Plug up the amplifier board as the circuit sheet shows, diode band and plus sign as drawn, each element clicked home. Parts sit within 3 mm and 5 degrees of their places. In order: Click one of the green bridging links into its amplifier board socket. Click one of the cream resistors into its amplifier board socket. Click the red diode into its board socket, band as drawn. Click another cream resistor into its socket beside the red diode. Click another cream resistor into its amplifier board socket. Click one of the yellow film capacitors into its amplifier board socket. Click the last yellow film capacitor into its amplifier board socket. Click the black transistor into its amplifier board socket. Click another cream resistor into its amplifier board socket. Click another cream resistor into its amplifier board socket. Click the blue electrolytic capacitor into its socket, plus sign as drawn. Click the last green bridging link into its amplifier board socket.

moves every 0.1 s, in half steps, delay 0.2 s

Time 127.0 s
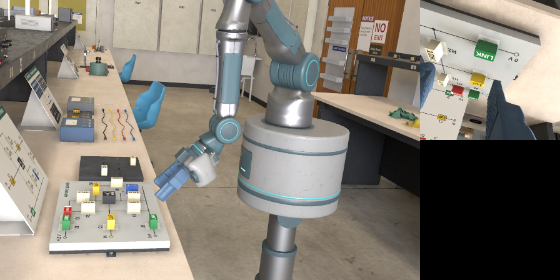C514 R478615548438577484524500403070e521473563

R514460504
R508478504
hold
hold
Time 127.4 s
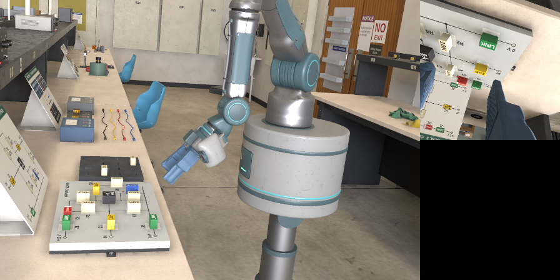C514 R482604549438577484524500403070e528461569

hold
hold
hold
hold
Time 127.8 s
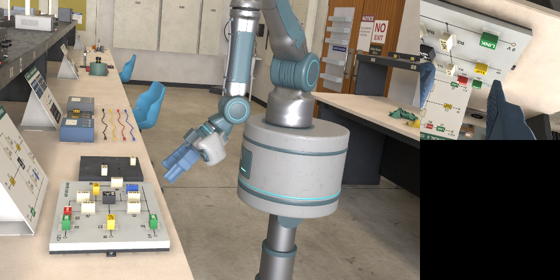C514 R482604549438577485524500403070e529460570

hold
hold
hold
hold
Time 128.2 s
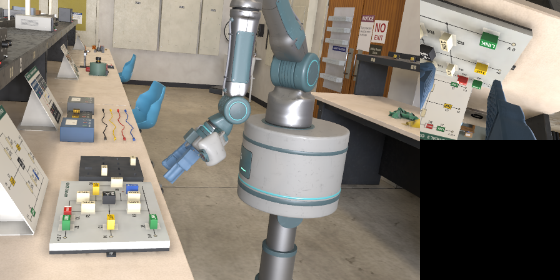C514 R482604549438577485524500403070e529460570

hold
hold
hold
hold
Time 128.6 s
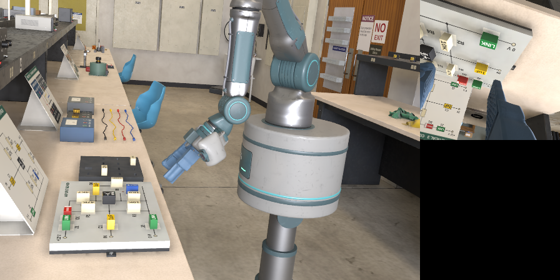C514 R482604549438577485524500403070e529460570

done
